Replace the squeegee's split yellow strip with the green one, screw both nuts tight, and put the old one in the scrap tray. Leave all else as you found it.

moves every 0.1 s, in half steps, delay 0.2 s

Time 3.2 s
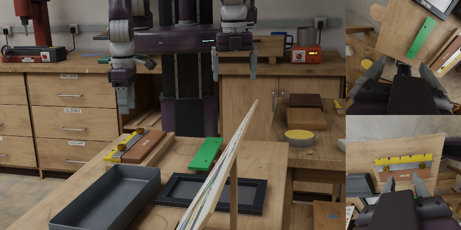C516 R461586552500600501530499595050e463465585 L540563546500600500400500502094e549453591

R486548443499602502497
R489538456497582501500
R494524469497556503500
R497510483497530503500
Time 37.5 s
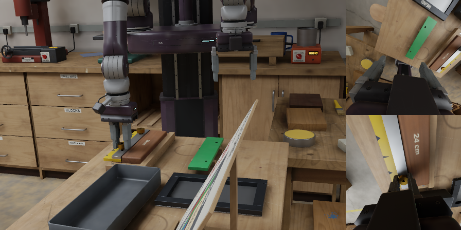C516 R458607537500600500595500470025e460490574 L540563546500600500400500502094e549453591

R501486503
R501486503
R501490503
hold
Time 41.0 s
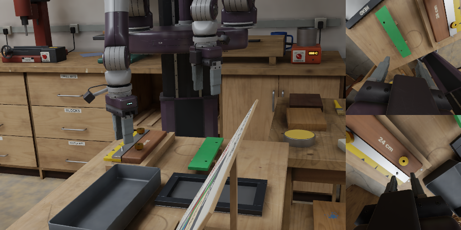C516 R459600532501600500551499414038e462486573 L519573553501600500454501589072e536458591

R445494476499610502500 L425536530499610502494
R445494476500612500500 L424536532499614502500
R445494476500612500500 L424536532501614503494
R445496476499610502500 L423538531501614503500
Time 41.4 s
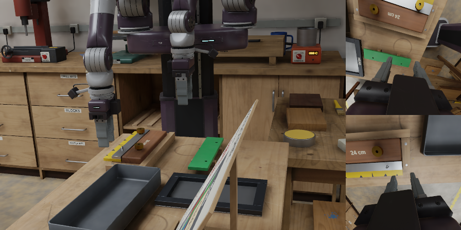C516 R447600526500600500474500404038e455489572 L503581560501600500533500594060e525465591

R447496476501604503500 L423538531501612503494
R460496482499584502500 L425536530499612502500
R473496488499560502500 L425536530499612502494
R486496496499532502500 L428534529501608503500
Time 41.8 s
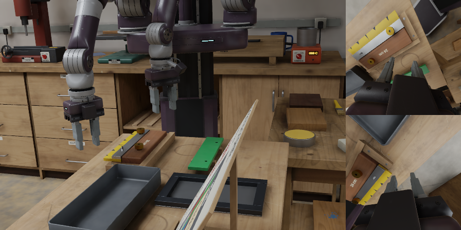C516 R436599521501600500414501449038e448494571 L487590566501600500592499539048e514473594

L435532528501600503500
L449524521500578504500
R504498502 L468516514500550504500
L483506508499524502500
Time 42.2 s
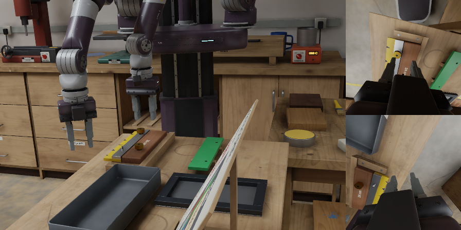C516 R433599520500600500405500468038e446496571 L472597572501600500594499465042e504482597

L496500505499508502497
L500496500499500502497
L502498501
hold
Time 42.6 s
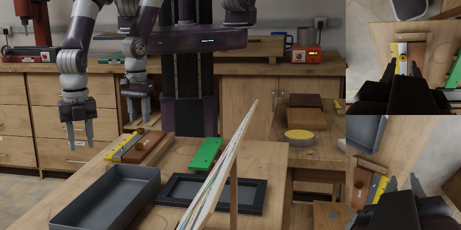C516 R433599520500600500405500468038e446496571 L469599573500600500587500450039e501485599

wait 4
L504496502
R504496502
L503496503
L503498503
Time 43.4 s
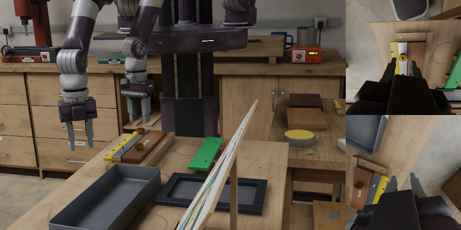C516 R433599520500600500405500468038e446496571 L469599573500600500587500451039e501485599

hold
L503502503500504500496
L502516505500516500500
L501530507500528500500
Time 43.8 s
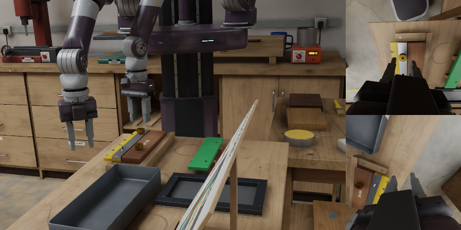C516 R433599520500600500405500468038e446496571 L469598573500600500587500451039e501485599

L499534506500522500500
L500532504500510500500
L501524503
L504516502
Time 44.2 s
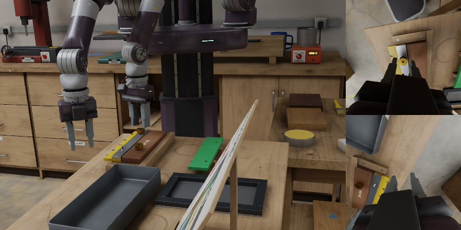C516 R433599520500600500405500468038e446496571 L469604574500600500579500439035e500489598

hold
hold
L501498503
L501500503500500500481
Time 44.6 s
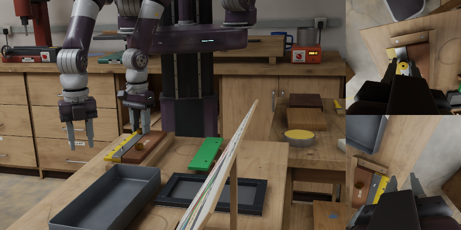C516 R433599520500600500405500468038e446496571 L469608574500600500579500438035e499493598

hold
hold
hold
hold
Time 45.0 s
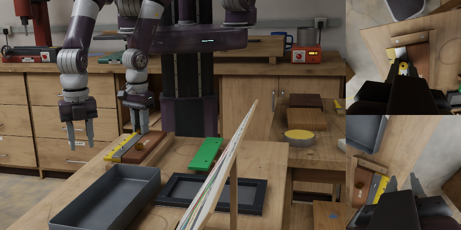C516 R433599520500600500405500468038e446496571 L468608574500600500579500438024e499493598

hold
L502498501500454500500
L502498501500408500500
L504498502500388500500
L504498502498386499500
L504498502498386499500
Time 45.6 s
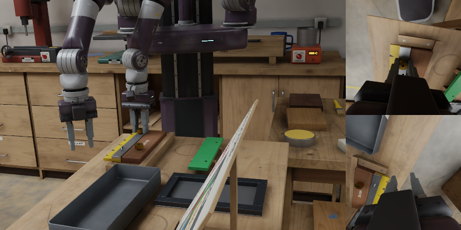C516 R433599520500600500405500468038e446496571 L468608574500600501597500476024e499493598

L504498502498386499500
L504498502501386498500
L504498502501386498500
L505498502501386498500
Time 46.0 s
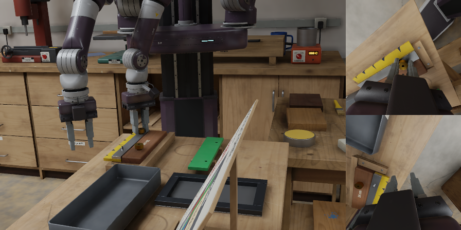C516 R433599520500600500405500468038e446496571 L468608574500600500583500555024e499493598

L505498502501386498500
L505498504501388498500
L505498504501386498500
L507498505501386498500
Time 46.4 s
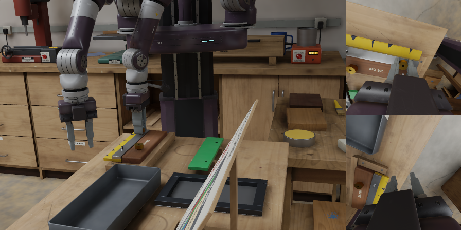C516 R433599519500600500405500468038e446496571 L468608573499600500516500599024e500493598

L507498505501386498500
L506498507501386498500
L506498507501384498500
L506498507501386498500
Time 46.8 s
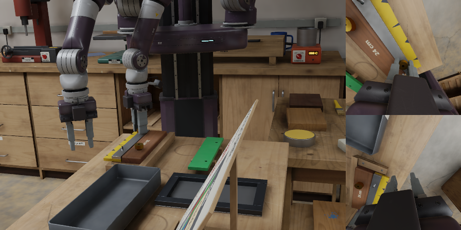C516 R433599519500600500405500468038e446496571 L468608573499600500438500579024e500493598

L506500507501386498500
L503500508501386498500
L503500508501388498500
L503500508500388500500
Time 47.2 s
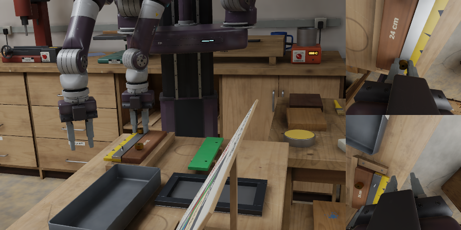C516 R433599519500600500405500468038e446496571 L468608573500600500400500507024e500493598

L503500508500388500500
L501500507502386501500
L501500507502386501500
L501500507500386500500
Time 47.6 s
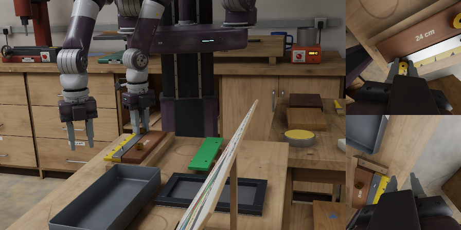C516 R433599519500600500405500468038e446496571 L469608573500600499427500432024e500493598

L501500507500386500500
L499500506500386500500
L500500504500394500511
L500500504500432500500
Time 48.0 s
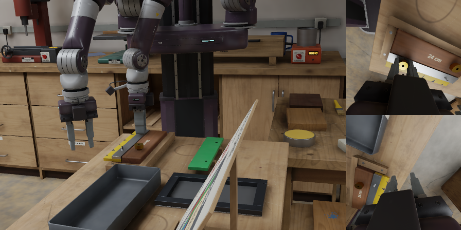C516 R433599519500600500405500468038e446496571 L469608573500600500501500400024e500493598

hold
hold
hold
hold
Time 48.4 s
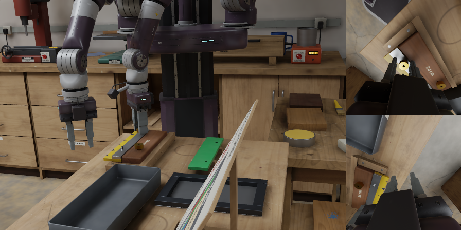C516 R433599520500600500405500468038e446496571 L468608574500600500541500409035e500493598

L504498502500546500500
L501498503502592501500
L501498503502614501500
L502498501499614502500
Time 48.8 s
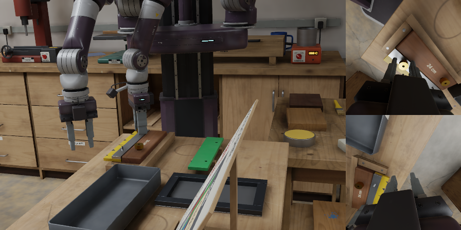C516 R433599520500600500405500468038e446496571 L469608574500600500520500402035e500493598

L502498501499614502500
L503498503500614500500
L503498503500614500500
L501498503502614501500
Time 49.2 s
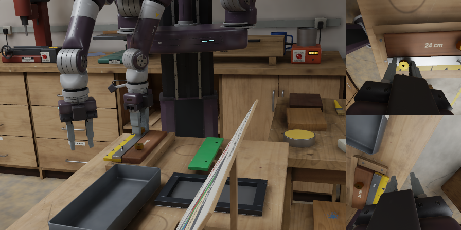C516 R433599520500600500405500468038e446496571 L468608574500600500441500419035e500493598

L502498501502616501500
L502498501500614500500
L504498502500614500500
L503498503500614500500
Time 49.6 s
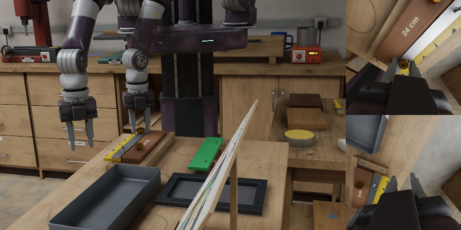C516 R433599520500600500405500468038e446496571 L468608574500600500402500479035e500493598

L501498503502614501500
L501498503502614501500
L502498501499614502500
L504498502499614502500
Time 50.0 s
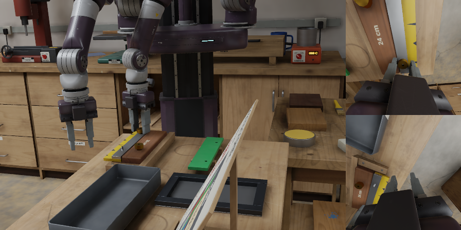C516 R433599520500600500405500468038e446496571 L468608574500600501425500566035e500493598

L504498502500614500500
L502498501500614500500
L501498503500614500500
L501500503500614500500
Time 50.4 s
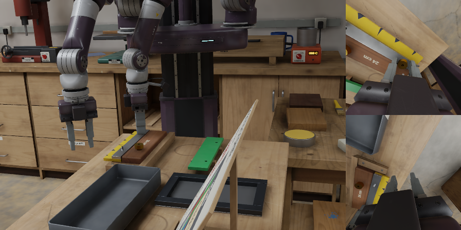C516 R433599520500600500405500468038e446496571 L469608574500600500499500600035e500493598

L502498501499614502500
L502498501501614503500
L504498502500614500500
L503498503500616500500
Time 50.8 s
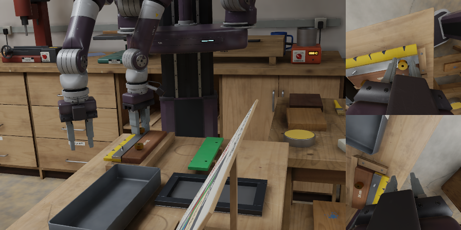C516 R433599520500600500405500468038e446496571 L468608574500600500573500568035e500493598

L501498503499614502500
L502498501499606502481
L502498501500568500500
hold
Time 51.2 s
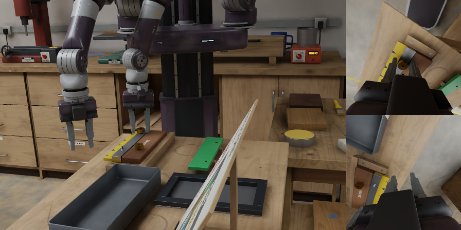C516 R433599520500600500405500468038e446496571 L468608574500600500600500493035e500493598

L502498501
hold
L500498500500500500500
L500498500500500500490
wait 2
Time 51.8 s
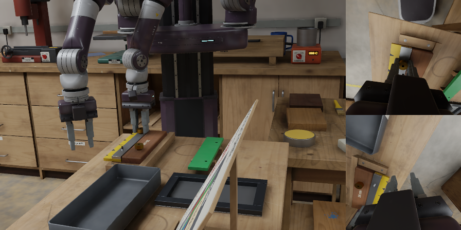C516 R433599520500600500405500468038e446496571 L468608574500600500596500472024e500493598

L502498501500454500500
L502498501500408500500
L502498501500386500500
L502498501500384500500
L502498501498386499500
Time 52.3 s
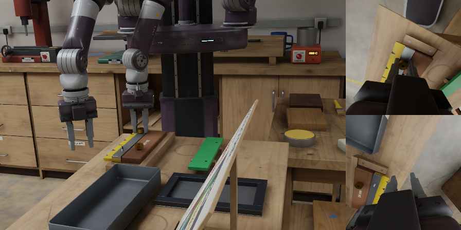C516 R433599520500600500405500468038e446496571 L468608574500600500600500503024e500493598

L502498501499386497500
L504498502501386498500
L504498502500384500500
L504498502501384498500
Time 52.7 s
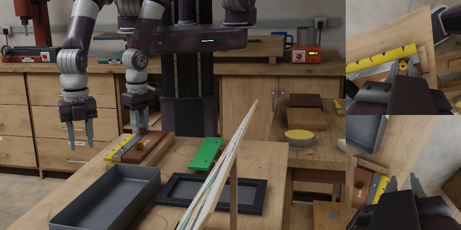C516 R433599520500600500405500468038e446496571 L468608573500600500565500576024e500493598

L504498502501386498500
L505498504501386498500
L505498504501384498500
L505498504501384498500
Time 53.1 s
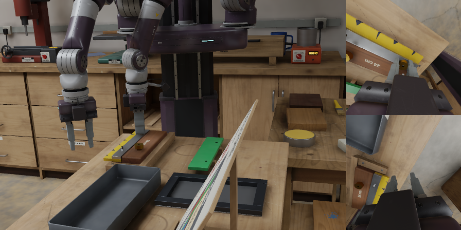C516 R433599519500600500405500468038e446496571 L468608573500600500487500599024e500493598

L505498504501386498500
L505498504501386498500
L504498506501386498500
L502498505501386498500
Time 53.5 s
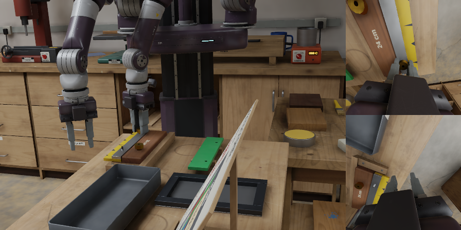C516 R433599519500600500405500468038e446496571 L468608573500600500418500557024e500493598

L502498505501384498500
L502498505501384498500
L502498505501386498500
L502498505500386500500
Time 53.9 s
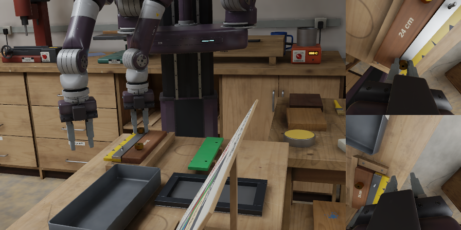C516 R433599519500600500405500468038e446496571 L468608573500600500403500477024e500493598

L500498504500386500500
L500498504501386498500
L500498504501386498500
L501498503500386500500
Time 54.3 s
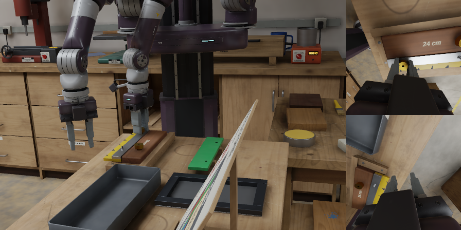C516 R433599519500600500405500468038e446496571 L469608573500600500452500412024e500493598

L501498503500394500511
L501498503500432500500
L501498503500474500500
hold
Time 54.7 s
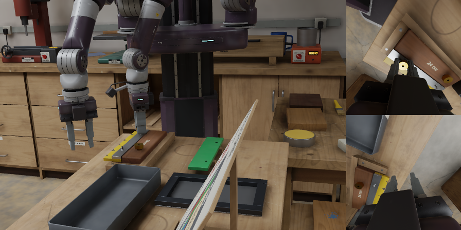C516 R433599520500600500405500468038e446496571 L469608573500600500530500405035e500493598

hold
hold
L502498501500546500500
L502500501500592500500
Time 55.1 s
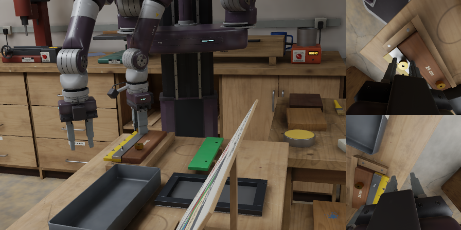C516 R433599520500600500405500468038e446496571 L468608573500600500541500409035e500493598

L502500501500614500500
L503498503502614501500
L503498503502616501500
L502498501499614502500
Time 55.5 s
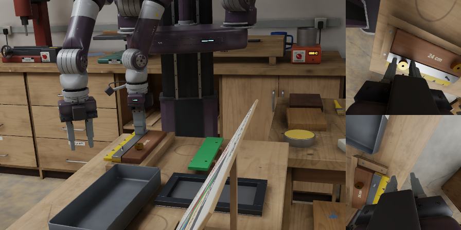C516 R433599520500600500405500468038e446496571 L468608573500600500479500402035e500493598

L502498501499614502500
L501498503502614501500
L501498503502614501500
L502498501500614500500
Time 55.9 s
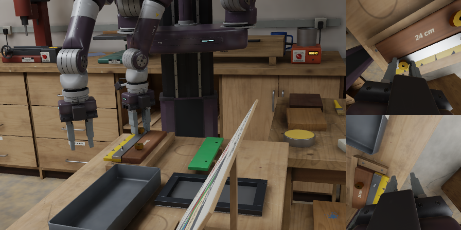C516 R433599520500600500405500468038e446496571 L468608573500600500413500450035e500493598

L504498502500616500500
L503498503500614500500
L503498503502612501500
L501498503502616501500
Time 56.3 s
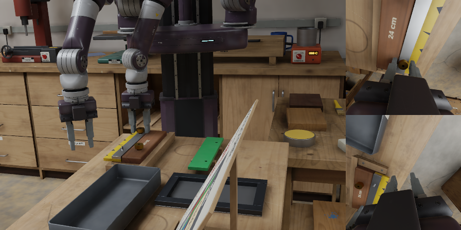C516 R433599520500600500405500468038e446496571 L468608573500600500405500530035e500493598

L502498501499614502500
L504498502499614502500
L504498502500614500500
L502498501500614500500
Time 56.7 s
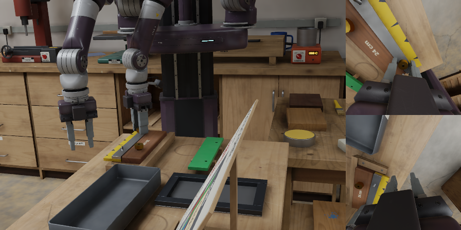C516 R433599520500600500405500468038e446496571 L468608573500600500458500591035e500493598

L501498503500614500500
L501498503500616500500
L501498503499614502500
L502498501501614503500
